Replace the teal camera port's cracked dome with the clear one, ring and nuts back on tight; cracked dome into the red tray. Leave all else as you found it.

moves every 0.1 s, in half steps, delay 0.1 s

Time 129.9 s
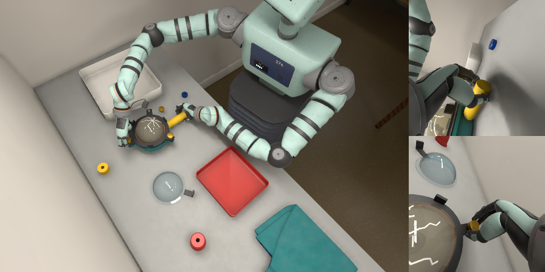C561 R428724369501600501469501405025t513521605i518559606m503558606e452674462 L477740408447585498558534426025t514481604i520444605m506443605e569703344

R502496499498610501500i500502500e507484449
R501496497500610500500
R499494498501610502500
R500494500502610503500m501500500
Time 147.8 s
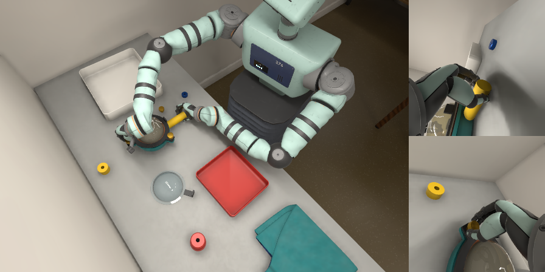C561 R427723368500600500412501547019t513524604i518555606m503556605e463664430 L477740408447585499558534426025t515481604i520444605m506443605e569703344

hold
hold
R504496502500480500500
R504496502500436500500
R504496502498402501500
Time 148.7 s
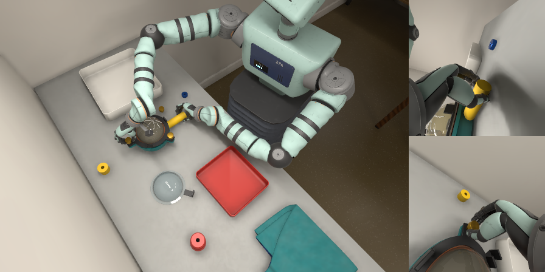C561 R428723368500600500406501465019t513524604i518555605m504556605e454665451 L477740408447585498558534426025t515481604i520444605m506443605e569703344

R504496502497390499500
R502496503498392501500
R501496502498394501500
R501496502499394498500
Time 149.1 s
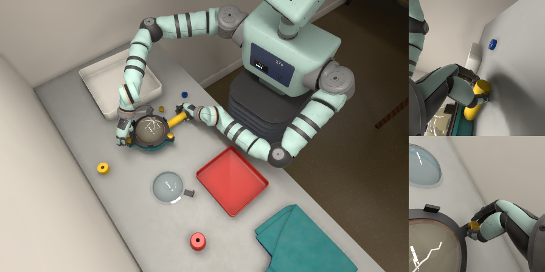C561 R428723369500600501463501407019t512524604i518554606m503556605e452668462 L477740408447585499558534426025t515481604i520444605m506443605e569703344

R500496500499392498500
R503496501497402499500
R504496499497444499500
R504496499499482498500
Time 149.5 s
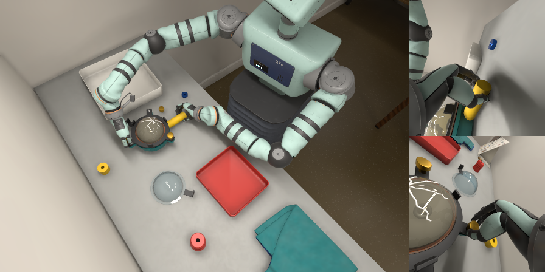C561 R428723369500600500539500408018t514524604i518554606m503555605e454676452 L477740408447585498558534426025t515481604i520444605m506443605e569703344

hold
hold
R503496501500504500500t499511497i499492498m501497499
R503496501500514500500t500503500i500498500m500499500
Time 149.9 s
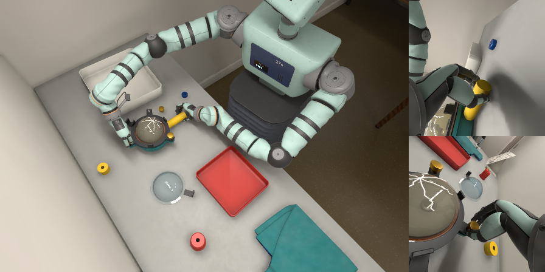C561 R428723369500600499546499411018t514524604i518554606m503555605e455677449 L477740408447585498558534426025t515481604i520444605m506443605e569703345

R503496501501552502500t500499500i500501500m500501500
R503496501503590501500t500499500i500501500m500501500e481470564
R504498502500604500500t500499500i500502500m500502500
R503496501497604499500t501498500i500502500m500503500
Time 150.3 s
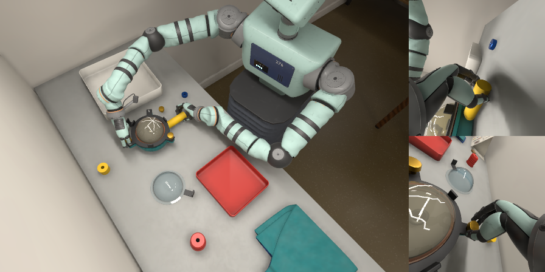C561 R428723369500600501520501402021t513522605i518556606m503556605e452673458 L477740408447585499558534426025t515481604i520444605m506443605e569703344

R504496499497604499500t500495500i500507499m500506500
R504496499500604500500
R502494499501608502500i499504499m500503500
R502494499501610502500i499500500
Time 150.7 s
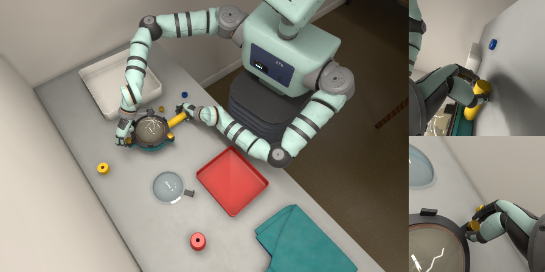C561 R428724369501600500437501423031t513518605i518562605m503561605e452665460 L477740408447585498558534426025t515481604i520444605m506443605e569703344

R502496499501610502500
R502496499501612502500i500499500
R502494499502612503500e544494395
R503494501504608502500
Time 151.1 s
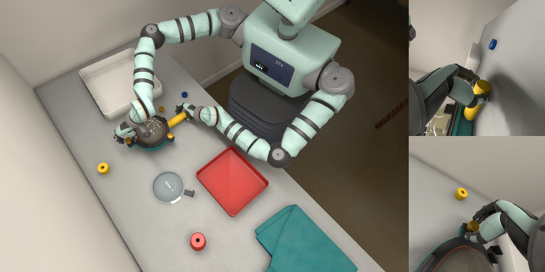C561 R427724369502600498400502496033t513517605i517562605m503562605e456663444 L477740408447585498558534426025t515481604i520444605m506443605e569703344

R506492501504572502500
R506494501503528501500
hold
R504496502501500502500
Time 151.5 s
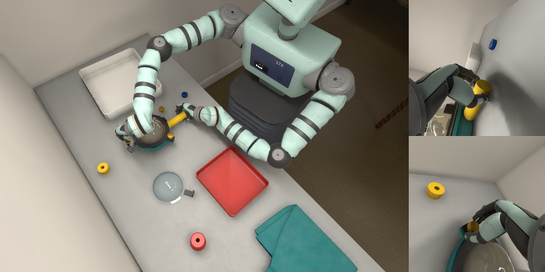C561 R427723368501600499411501547033t513517605i518562605m503562605e463663430 L477740408447585499557534426025t515481604i520444605m506443605e569703345

R504496502
Lt507447462i495535479m498521490
Rt500502500i500499500m500498500
R503496501t500506500i500495500m500495500 Lm500520491
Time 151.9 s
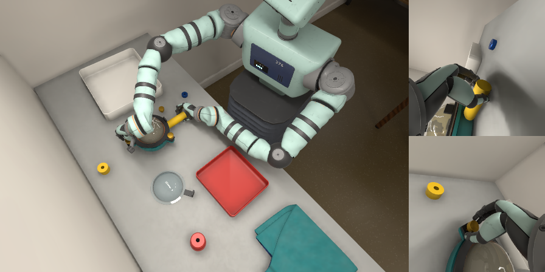C561 R428723368500600500412500547033t513517605i518562605m503562605e463663430 L477740408447585499557534426025t514481604i520444605m504443605e569703344

R503498498 Lm504517493
Rt500505500i500495500m500495500
Rt500505500i500495500m500495500 Li496536479m501520492
Ri501500500m500499500
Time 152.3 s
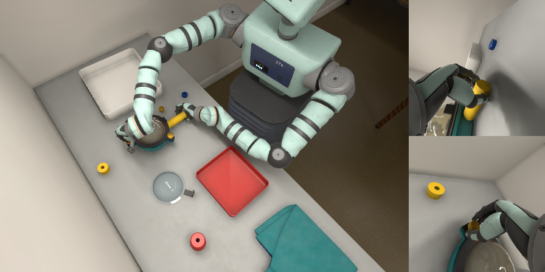C561 R428724368500600500412500547023t513522605i518557605m503558605e463663429 L477740408447585499557534426025t514481604i520443605m503443605e569703344

Rt500502499i500498499m500499499
Rt500508497i500495498m501497498
R504496502500498500500t501514496i499490498m501494498
R504496502500462500500t501515495i499489497
R503496501500418500500t500510497i499492498m500495499
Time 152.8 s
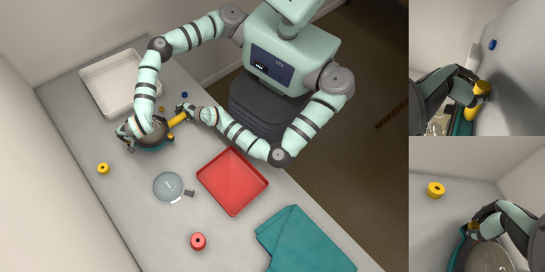C561 R428724368500600500410500543019t513525604i518556605m504557605e463663430 L477740408447585499557534426025t514481604i519443605m501443605e569703344

R504496502499394498500t500510497 Li496537478m503519492
R504496502497388499500t500512497i500492498
R506496501498388501500t500514496i500491497m500495498e472508582
R506496501500388500500t500515495 Lm500521491
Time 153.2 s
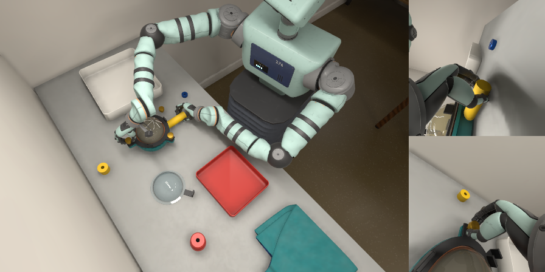C561 R428724368500600500406500467019t514524604i518555605m503556605e455664448 L477740408447585498557534426025t514481604i520443605m504443606e569703344

R504496502499390498500
R504494502497392499500
R501494502497392499500 Lm504519492
R501494502497394499500
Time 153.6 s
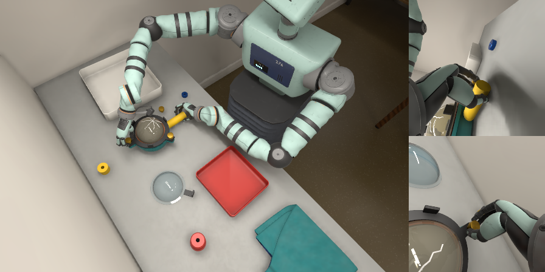C561 R428724369500600501461501408018t514525604i518555605m503556605e452666461 L477740409447585499557534426025t513481604i519444605m498443605e569703344

R501494502497392499500
R502494499499390498500
R504494499497418499500
R507494500497462499500
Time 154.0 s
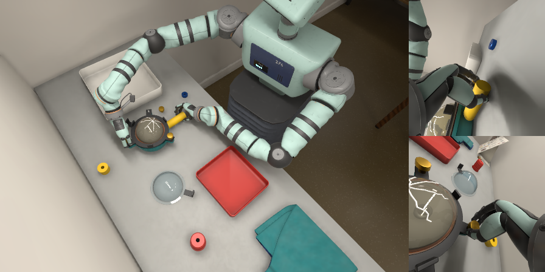C561 R428723369500600500537500407018t515525604i518555605m503556605e454675454 L477740408447585499557534426025t513481604i519443605m500443605e569703344

Lt507448463
R506494501500498500500
Rt499512496i499493498
Rt499511497 Lm504520491
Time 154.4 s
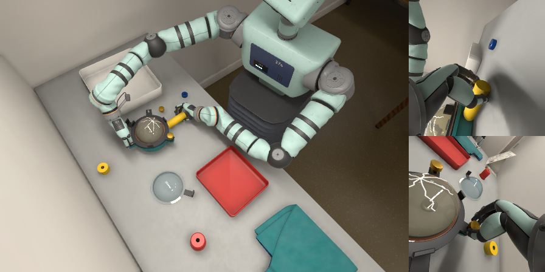C561 R428723369500600500546500411018t514525604i518555605m503556605e455676450 L477740408447585499557534426025t513481604i519443605m500443605e569703344

R504494499500502500500t499505498i500497499m500498499
R504494499500506500500t500501500i501500500m500501500
R503494501500534500500t500499500i500501500
R503496501501578502500i500502500m500502500
R503496501501600502500t500499500i500503500m500503500e485458556
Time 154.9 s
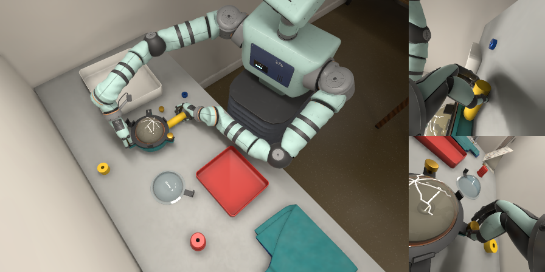C561 R428723369500600500535500406022t514522604i518556605m503556605e454676453 L477740408447585499558535426025t513481604i519443605m502443605e569703345

R506496501499602498500t500498500i500504500m500504500
R506496501497600499500t500497500i500504500m500504500
R504496499498602501500t500496500i500502500
R502496499500606500500i500501500
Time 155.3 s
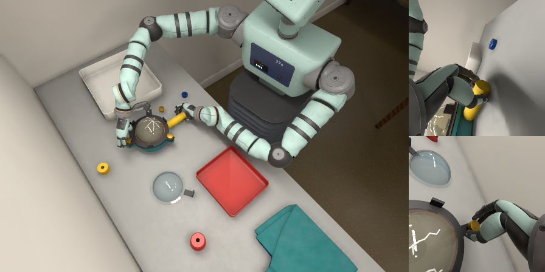C561 R428723369501600501470501405026t514521604i518559605m503560605e452665461 L477740408447585498558535426025t513481604i519443605m502443605e569703345

R501494497500608500500t499498500m501501500
R502494499501610502500i500501500
R501496502502612503500t499499500e529490408
R501496502504610502500
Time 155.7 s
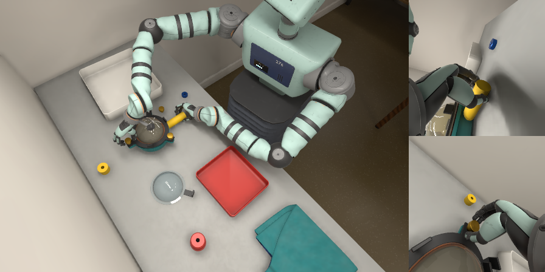C561 R428723368502600499410501455031t513518604i518561605m503562605e454662451 L477740408447585499558535426025t513481604i519443605m502443605e569703345

R502494499503610501500
R504492499503594501500 Li497537477m502521490
R506492501503550501500
R505494504503514501500
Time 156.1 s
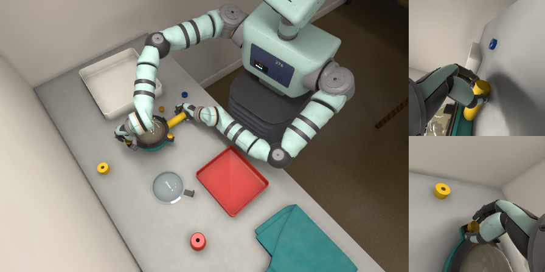C561 R427723368501600498409501542032t513517604i518562605m504562605e462662431 L477740408447585499558535426025t513481604i519443605m503443605e569703345

R505496504
hold
hold
R503496501t500501500m500499500
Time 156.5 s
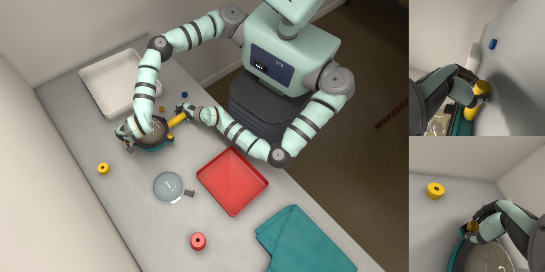C561 R427723368501600499412501548032t513517604i518562605m504562605e464662429 L477740408447585498558535426025t513481604i518443605m504443605e569703345

R503496501t500505500i499496500m500495500
hold
Rm500495500
Rt500504500i500496500m500495500
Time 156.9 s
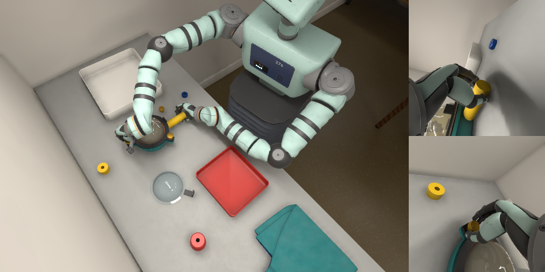C561 R427723368501600500412501548026t513520604i518559605m504558605e464662429 L477740408447585499558535426025t513481604i518443605m504443605e569703345

Rm499500500
Rt500504500i500496500m500501500
R504496499500492500500t500503499i500499500m500498499
R504496499500454500500t500508498i500496499m500496499
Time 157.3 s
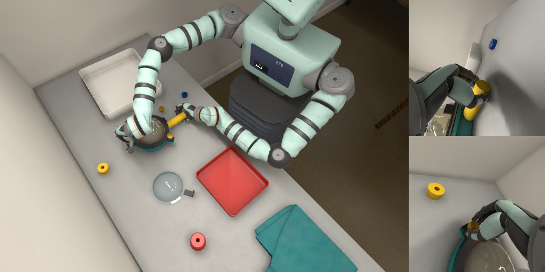C561 R427723368501600500412501547022t513523605i518557605m503558605e464662429 L477740408447585499558535426025t513481604i518443605m504443605e569703345

R504496502498412501500t501510497i500494498m500494498
R505496504498392501500i500493498e456500591
R505496504500388500500t500511497
R504496502500386500500t499512496i499493498m501494498
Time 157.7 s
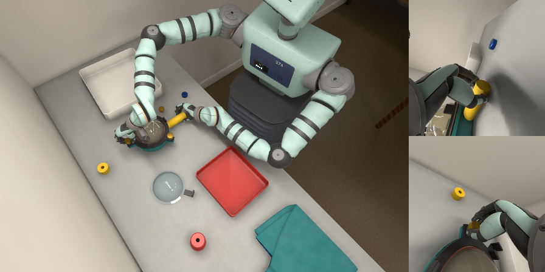C561 R428723368500600500401500483019t514525604i518555605m503556605e457661443 L477740408447585499558535426025t513481604i518443605m504443605e569703345

R504496502497386499500t499513496
R502496503497392499500t499514496i499492498m501493498
R502496503497396499500
R501496502497398499500
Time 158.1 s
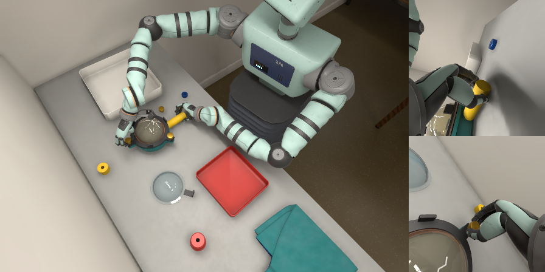C561 R428723368500600501446501416018t514525604i517554605m503556605e452664459 L477740408447585499558535426025t513481604i518443605m504443605e569703345

R500496500498398501500
R500496500500396500500
R500496500499392498500
R503496501496418498500
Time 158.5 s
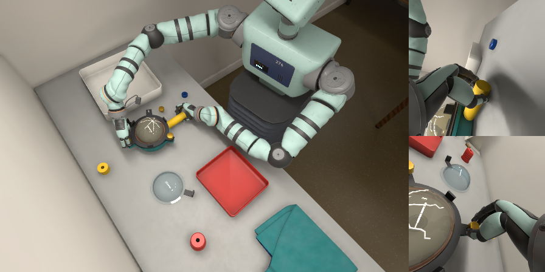C561 R428723369500600501521501402018t516524604i517554605m504555605e453672457 L477740408447585498558535426025t513481604i518443605m504443605e569703344

R504496499496462498500t496515495m500496499
R504494499500490500500
hold
Rt496515495i500494498
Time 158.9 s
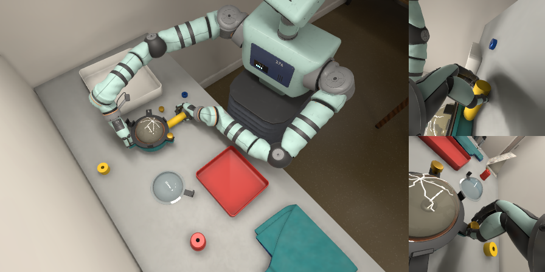C561 R428723369500600500547500412018t516524604i517554605m503555605e455676449 L477740408447585498558535426025t513481604i518443605m504443605e569703345

R502496499500502500500t498507498i500497499m500498499
R502496499500506500500t500499500i499500500m501500500
R503496501500532500500i500501500m500501500
R502496499500570500500t500499500i500502500m500502500e482478556
R501496502500592500500t500499500i500502500m500503500
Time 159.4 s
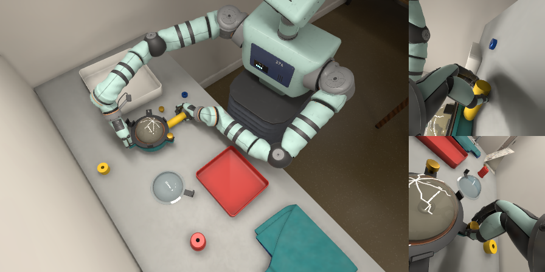C561 R428723368500600500537500407021t516522605i517555605m504556605e454675452 L477740408447585499558535426025t513481604i518443605m504443605e569703345

R504496502499598498500t500498500i500503500m500504500
R506496501499596498500t499495500i500505500m500505500
R506496498499596498500t498496500i500505500
R504494499500598500500t498497500i500503500
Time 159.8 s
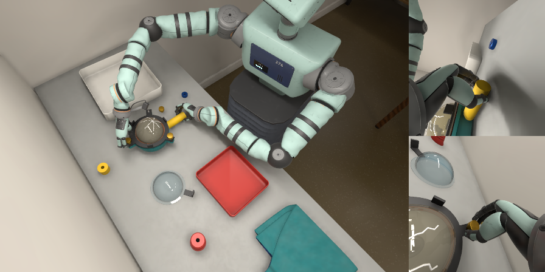C561 R428723368501600501468501405027t516520605i517559605m503560605e452665461 L477740408447585498558535426025t513481604i518443605m504443605e569703344

R503494501501600502500t498499500
R500494500499600503500
R502496499501600502500
R502496499503600501500e530494414
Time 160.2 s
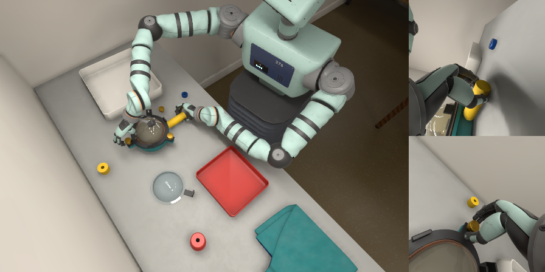C561 R428723368501600499412500452033t513517605i517562605m503562605e453660453 L477740408447585499558535426025t513481604i518443605m504443605e569703344

R503496501503598501500
R503494501502572503500
R504494502504532502500
R504494502503508501500
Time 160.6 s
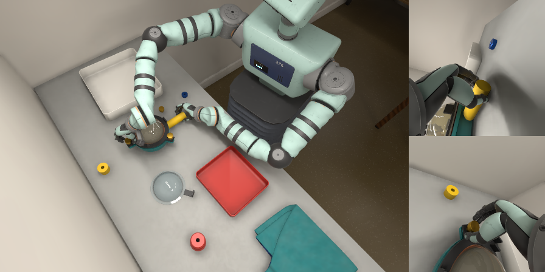C561 R427723368500600499402501517033t513517605i517562605m503562605e459659437 L477740408447585499558535426025t513481604i518443605m504443605e569703345

R504496502
Rt499501500m500499500
R504496502500500500500t499506500i500496500m500495500
hold
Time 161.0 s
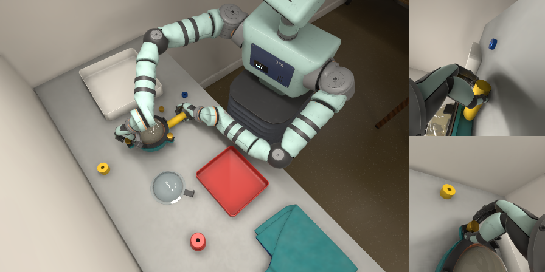C561 R427723368500600500402500521032t513517605i517562605m503562605e460659436 L477740408447585499558535426025t513481604i518443605m504443605e569703345

Rt500505500i500496500m500495500
Rt500505500i500496500m500495500
Rt500499500i500496500m500495500
Rt500499500m500499500
Rt501505499i500499500m500498499
Rt501513497i500496499m500497498
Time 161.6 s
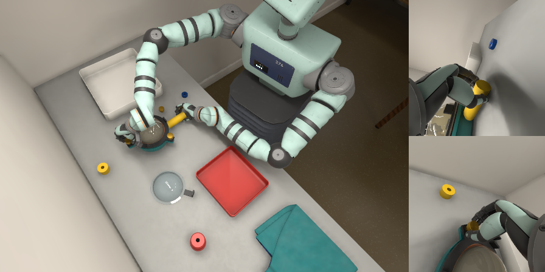C561 R427723368500600499402500521022t512521605i517556605m503555606e460659436 L477740408447585499558535426025t513481604i518443605m504443605e569703345

Rt502518495i500492498m500494498
Ri500491497m500494498
R503496501t501517495i500490497m500493498
Rt501516495
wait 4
R504496502500472500500
R504496502500430500500
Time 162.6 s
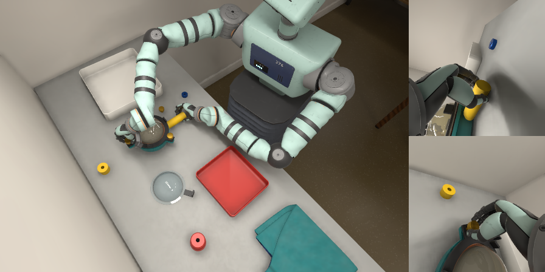C561 R427723368500600500402500518018t512524604i518555605m503555606e460659436 L477740408447585499558535426025t513481604i518443605m504443605e569703345

R504496502500404500500
R504496502498396501500e473508577
R504496502497396499500
R504496502499396498500
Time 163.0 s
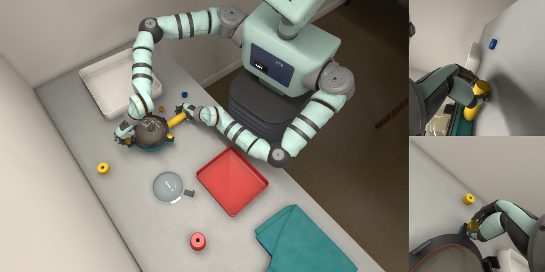C561 R428723368500600500414500450018t513524604i518555605m502555606e454660451 L477740408447585498558535426025t513481604i518443605m504443605e569703345

R504496502500396500500
R504496502498398501500
R501496502497400499500
R501496502499398498500
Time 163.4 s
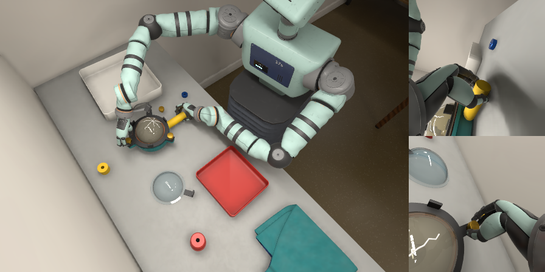C561 R428723368500600501474501403018t513524604i518555605m502555606e452664461 L477740408447585499558535426025t513481604i518443605m504443605e569703344

R503496501497420499500
R504496499496460498500
hold
hold
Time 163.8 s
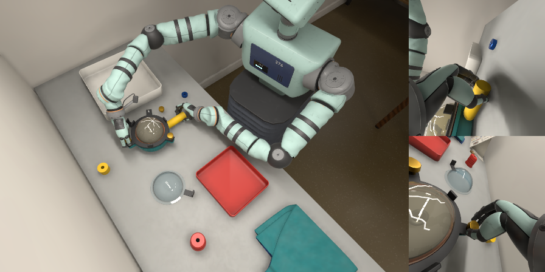C561 R428723369500600499520499402018t514524604i518555605m503554605e453672457 L477740408447585499558535426025t513481604i518443605m504443605e569703344

hold
R506496501500504500500t499508498i499495499m501497499
R506496501500514500500t501500500i500500501m500499500
R503496501502548499500t500499500i500501500m500501500
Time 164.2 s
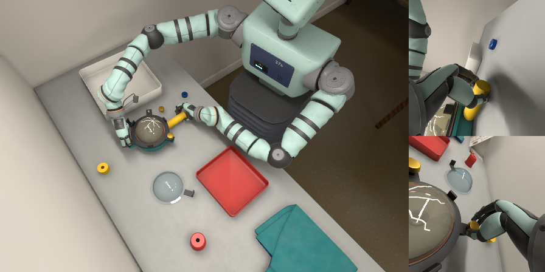C561 R428723369500600499517499402019t514524604i518555605m503555606e453672457 L477740408447585499558535426025t513481604i518443605m504443605e569703344

R503498501503584501500t501499500i500502500m500502500
R506496501501598502500t501499500i500502500m500502500
R506494501498598501500t500498500i500503500m500503500e503452486
R503496501498600501500t499495500i500505500m500506499
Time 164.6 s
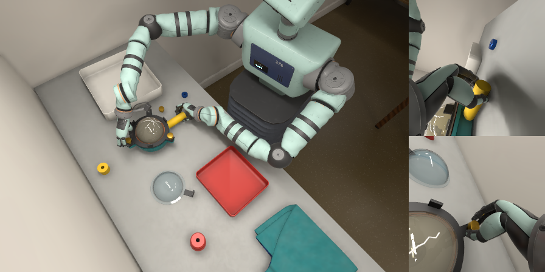C561 R428723369501600501458501409024t514522605i518558606m503557606e452664461 L477740408447585499558535426025t513481604i518443605m504443605e569703344

R502496499500602500500i500505500m501506499
R501494497501604502500i499503500m501503500
R502494499501604502500i499500500e526490417
R503496501501604502500t499499500m500499500
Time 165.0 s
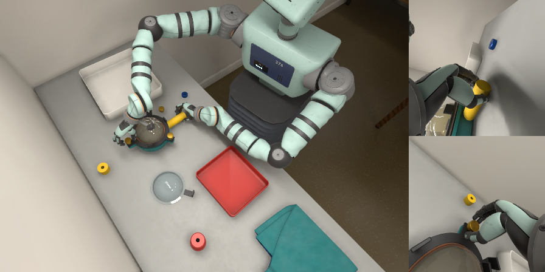C561 R428723368502600499407501465033t513517605i518562606m503563605e454659452 L477740408447585499558535426025t513481604i518443605m504443605e569703344

R501494502502600503500
R503496501504564502500
R504494499503524501500
hold
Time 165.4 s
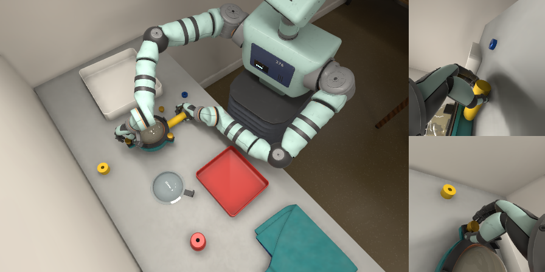C561 R427723368501600499402501521033t513517605i517562606m503562605e460658436 L477740408447585499558535426025t513481604i518443605m504443605e569703345

hold
Rt500503500i500497500m500498500
R503498498t500506500i500494500m500495500
hold
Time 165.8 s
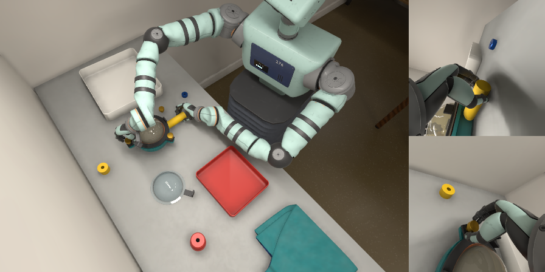C561 R427723368501600499402501522032t513517605i517561606m503562605e460658435 L477740408447585499558535426025t513481604i518443605m504443605e569703345

Rt500505500i500494500m500495500
Rt500505500i500498500m500495500
Ri500499500m500499500
Rt500505498i500495498m500498499
R504496502500494500500t501511496i500491497m500496498
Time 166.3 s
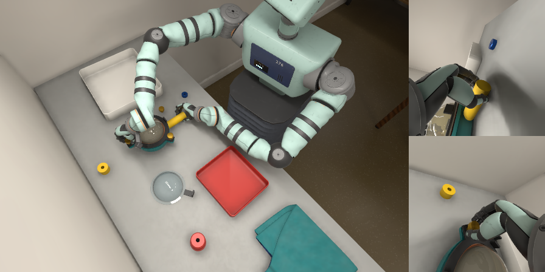C561 R427723368501600500402501522021t513523605i518556606m503557606e460658435 L477740408447585499558535426025t513481604i518443605m504443605e569703345

R504496502500456500500t501516494i500487496m500494497
R504496502498416501500t501515495i499489497
R504494502498398501500i499489497e468504580
R505494504500394500500
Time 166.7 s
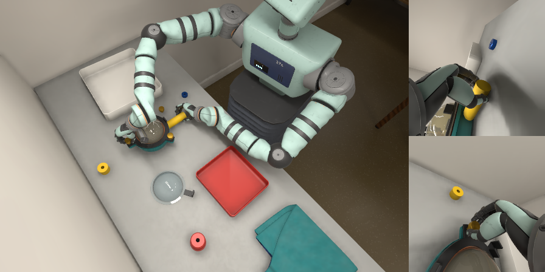C561 R428723368501600500400501499018t513524604i518554605m503556605e457659443 L477740408447585499558535426025t513481604i518443605m504443605e569703345

R504494502500394500500m501495499
R504494502497394499500
R504494502497396499500
R501494502497398499500
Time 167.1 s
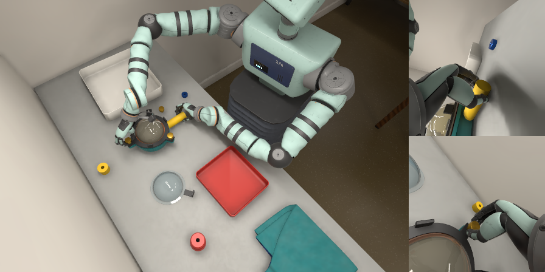C561 R428723368500600501438501421018t514524604i518554605m503556605e452661458 L477740408447585499558535426025t513481604i518443605m504443605e569703345

R501494502498398501500
R501494502497400499500
R503494501496432498500
Rt498515495
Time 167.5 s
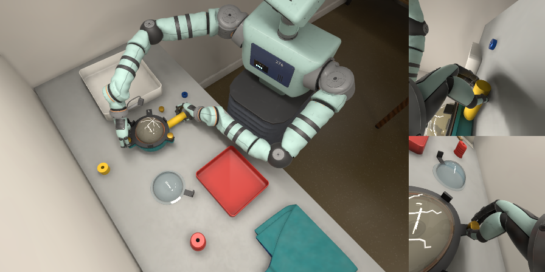C561 R428723369499600501500501400018t515524604i518554605m503555605e452670458 L477740408447585499558535426025t513481604i518443605m504443605e569703345

hold
R504494499500500500500 Lt506448464i498538477m500522489
Rt498513497i500492498m500497499
R503494501500502500500t500505499i500497499m500499499
